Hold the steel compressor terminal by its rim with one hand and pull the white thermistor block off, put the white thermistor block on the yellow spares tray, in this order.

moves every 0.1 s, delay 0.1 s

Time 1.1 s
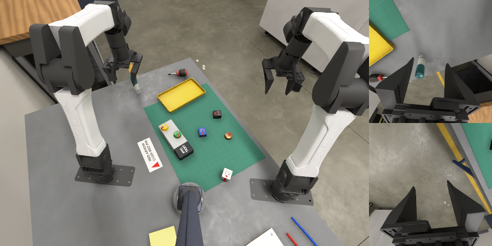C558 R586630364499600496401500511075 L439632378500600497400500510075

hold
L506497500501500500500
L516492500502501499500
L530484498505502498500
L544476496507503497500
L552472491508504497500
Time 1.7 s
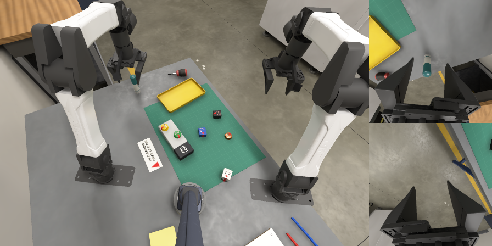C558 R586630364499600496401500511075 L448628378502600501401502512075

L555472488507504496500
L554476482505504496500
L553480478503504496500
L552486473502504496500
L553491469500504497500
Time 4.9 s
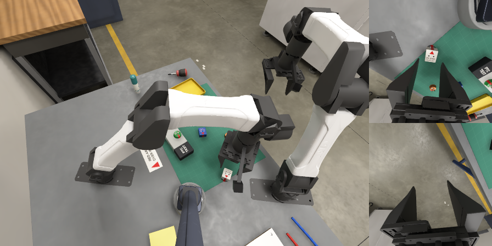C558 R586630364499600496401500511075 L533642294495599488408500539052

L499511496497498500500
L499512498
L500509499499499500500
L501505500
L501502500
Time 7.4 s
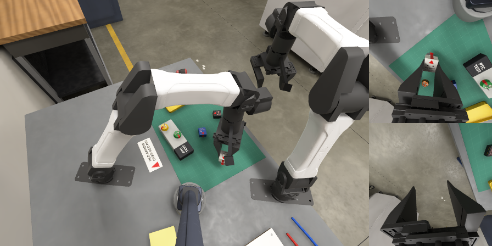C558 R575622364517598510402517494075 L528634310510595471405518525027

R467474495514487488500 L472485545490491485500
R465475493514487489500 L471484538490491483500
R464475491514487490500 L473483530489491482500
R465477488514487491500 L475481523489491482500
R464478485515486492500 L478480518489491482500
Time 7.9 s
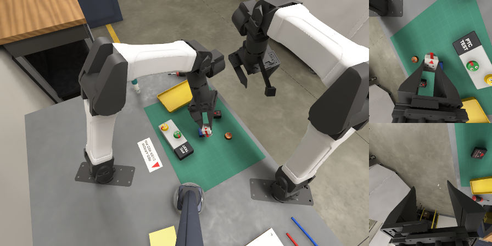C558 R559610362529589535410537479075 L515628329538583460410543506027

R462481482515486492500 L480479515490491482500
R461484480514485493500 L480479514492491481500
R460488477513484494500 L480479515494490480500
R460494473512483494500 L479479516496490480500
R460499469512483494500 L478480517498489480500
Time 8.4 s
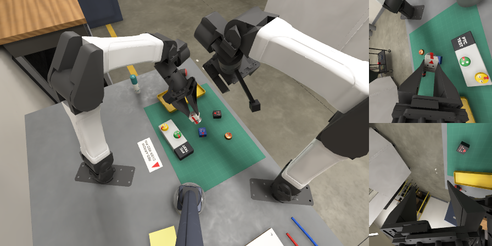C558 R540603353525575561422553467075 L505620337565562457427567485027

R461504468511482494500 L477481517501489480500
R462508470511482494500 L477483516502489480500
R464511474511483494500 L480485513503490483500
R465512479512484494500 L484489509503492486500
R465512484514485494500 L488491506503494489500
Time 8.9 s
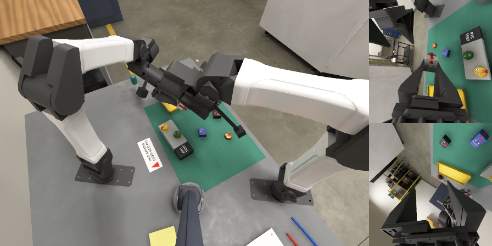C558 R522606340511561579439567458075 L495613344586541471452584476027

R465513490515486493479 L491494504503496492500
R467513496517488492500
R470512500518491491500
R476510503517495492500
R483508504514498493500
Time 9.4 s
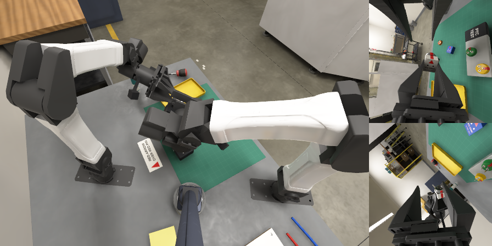C558 R506612337500537593455583467054 L492612346590536476459588477027

R490505504510499495500
R494503502507500496500
R497502501504500497500
R498503500
hold
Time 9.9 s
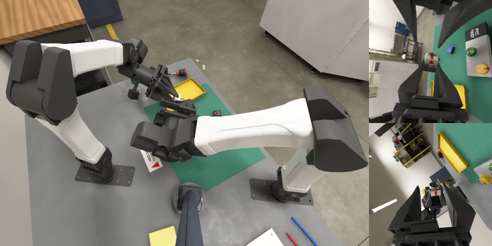C558 R502613338501525597460589477054 L492612346590536476459588477027

hold
hold
R498504502502500501500
R496506504504500503500
R494508504505499504500
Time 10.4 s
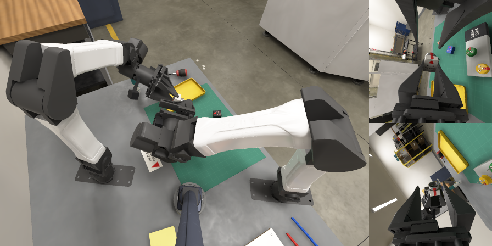C558 R502614339501523597458588479054 L492612346590536476459588477027

R496507505506500505500
R497505508505500505500
R498503511505501505500
R498500513
R497499512502501502500
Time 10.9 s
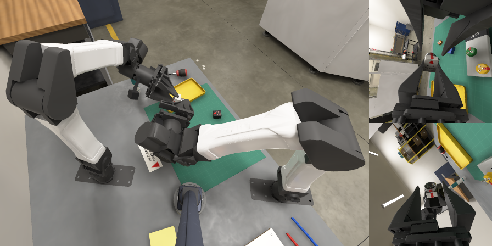C558 R500616343499516599451586485054 L492612346590536476459588477027

R497499510
R497501507
R498501504
hold
hold
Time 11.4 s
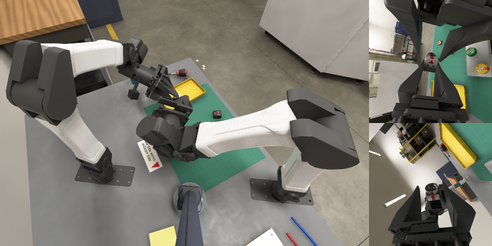C558 R499616345500515599451586486054 L492612346590536476459588477027

hold
hold
R499500501500500500471
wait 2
L499498500
R499500502501500500493
hold
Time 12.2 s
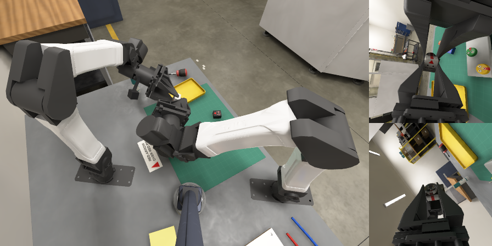C558 R499616345499516599451586486029 L492612346591535476460588477027

hold
hold
R512505502500504494500 L498494501500499498500
R524509503501507487500 L496491503499497497500
R536513503501511480500 L494487504499496496500
R547516503502514474500 L492484505499496496500
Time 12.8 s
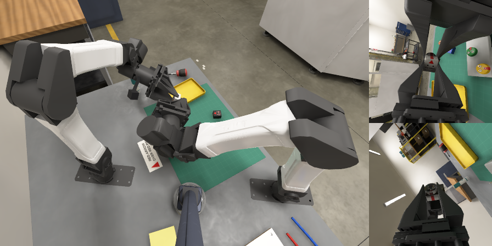C558 R499616346500515599452587487029 L492612346591534476460589477027

R556518502502516469500 L490481506498495495500
R564520502502518465500 L489478507498494495500
R571522501502520461500 L487476508498493494500
R576523501502521456500 L486474509498493493500
R576523501502520455500 L486472508498493493500
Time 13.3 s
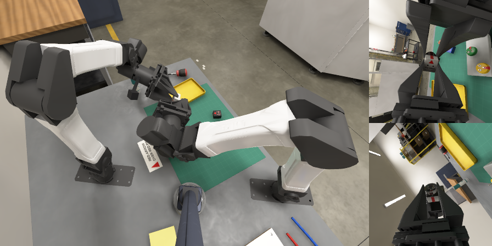C558 R509620346512513598467594491029 L489610348592532480463589473027

R545514500500511470500 L493478501499496495500
R515501497
L500493497
hold
L500497499
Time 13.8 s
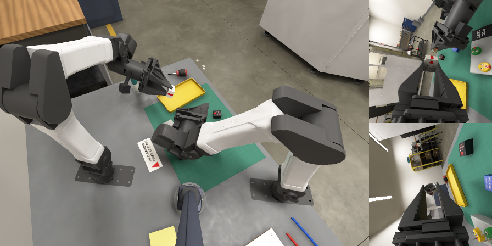C558 R520624347522511597489599492029 L487605348594529483467590472027

hold
R505494499502502500500 L501499502499500501500
R508492501502502504500 L501500504499500503500
R510487501502503509500 L501504508499499507500
R514485503501503513500 L502507510498499510500
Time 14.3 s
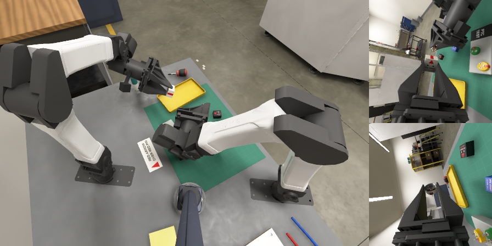C558 R522623347523511597485599493029 L488605349593533483463588471027

R517485504500503517500 L504509513497498513500
R518485503499503520500 L505511514497498515500
R520486500498504521500 L505512515497497517500
R521489498498504521500 L504512515497497518500
R519492496498504522500 L504512515498497518500
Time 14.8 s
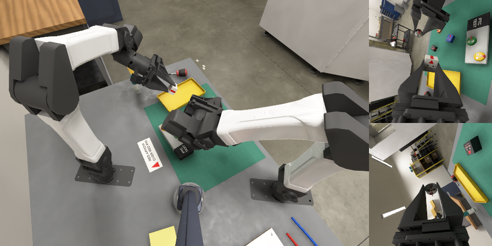C558 R530617347524520595456589492029 L489611356582554485444575466027

R518494494498504523500 L503512515498497517500
R517499491497503522500 L503513515499496517500
R517503489497503521500 L502514516499496518500
R515507486496504521500 L502514515499497518500
R513509484495504521500 L502514514499497518500
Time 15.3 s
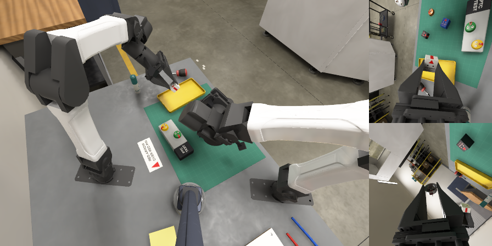C558 R538616343520533592427567492029 L491617364564576488427556461027

R510513481494504520500 L501515511500498517500
R508517479493505520500 L501515510500498518500
R504521476492505520500 L501515508500498518500
R501523473491505519500 L501514506500498518500
R499525469490505519500 L500514504500499518500
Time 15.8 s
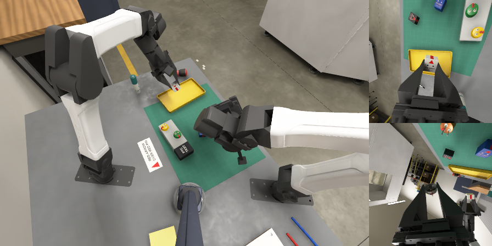C558 R540625333513549586408539492029 L491624368540591490415533458027

R497526467489506518500 L500513504500499517500
R495526463489507518500 L501514506501499517500
R493526460488508517500 L502516509501499517500
R492526456488509516500 L505521518502499516500
R493525454488511514500 L508525527502500513500
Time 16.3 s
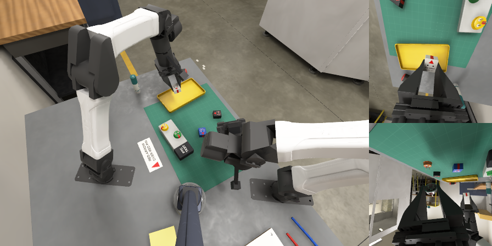C558 R538636315506566575401510499029 L491631372514599493410510457027

R495523456490511511500 L509524529502500508500
R498519462493510508500 L508521525502500504500
R500513472495508505500 L506515518
R501509481497506503500 L505511512
R501505489 L504507507
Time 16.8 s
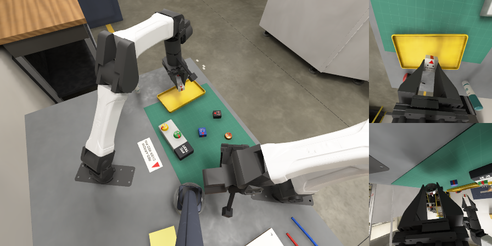C558 R536644300508575566401498514029 L494640383507600495410504457027

L501504503500500500500
hold
hold
R501507500 L500508501499500501500
R501513500 L500515502498500501500
R500516499 L499518502498500502500
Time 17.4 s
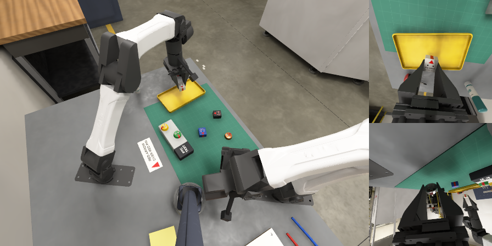C558 R536646299508575565401497515029 L495642383507600495410504457027

R500515498 L500517500498501502500
R500513499 L498514501
R501512499 L498513501498500501500
R501511500 L499512499
R501510500 L499512499498501501500
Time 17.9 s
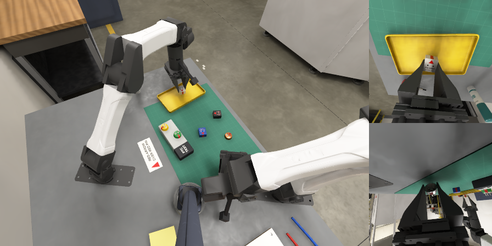C558 R536652299508575566401497515029 L495648384505600492410501457027

R502510499 L499511500
R502512499 L499509500499500501500
L500506500
hold
L498503501
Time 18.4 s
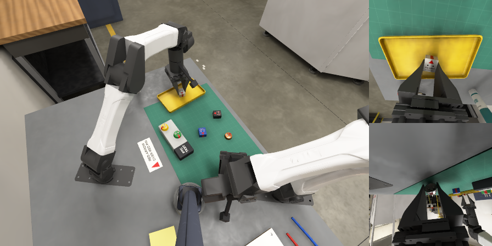C558 R536652299507575566401497514029 L495651383504600491409500458027

hold
hold
L499505500
L499508500
L499508500
hold
L499508500
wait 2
R503508499498501500522 L499505500499500501528
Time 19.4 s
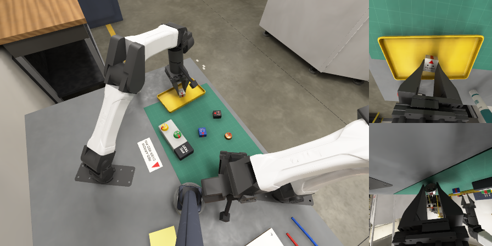C558 R536652299507574566401497514029 L495651384504600491409500458027

R503504499 L499502500
R502498499 L498495501500500500500
R499490500 L500487503502500499500
R498479502 L501477502504500498500
R496470506 L501467503505499497520
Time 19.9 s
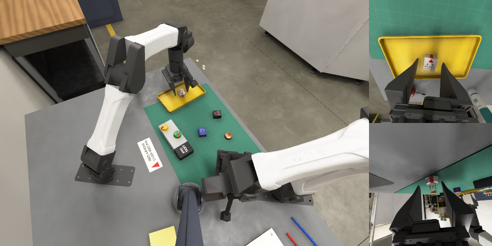C558 R537649299509575566401499515051 L495648383504599491409500458055

R500464519498500501500 L500460503507498495500
R506463532498500501525 L501460502508498495500
R511469536 L500465500507499495500
R513476533 L500475499505499497500
R512483525501500499500 L499486498
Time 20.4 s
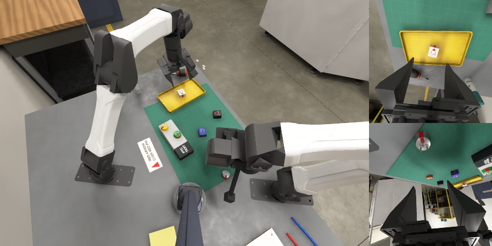C558 R539634312508577564401497515075 L496633384511599502410511458075

R509487519502500500500 L498494499
R505492510 L499497499
R502495505
R500497502501500500500
hold
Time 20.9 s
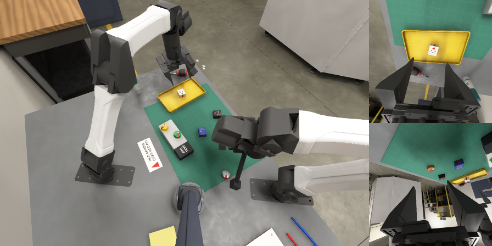C558 R542631316508576565401498514075 L495632384511599502411511457075

R500498502
hold
hold
hold
hold
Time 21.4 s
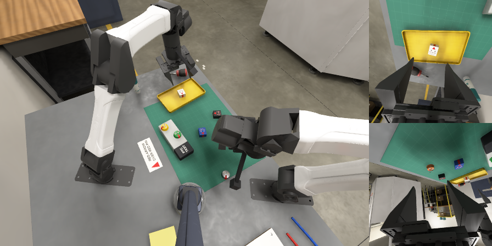C558 R542631317508576565401498514075 L495632384511599502411511457075

hold
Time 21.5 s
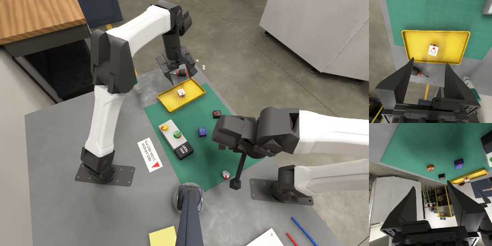C558 R542631317508576565401498514075 L495632384511599502411511457075

hold
hold
hold
hold
hold
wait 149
done
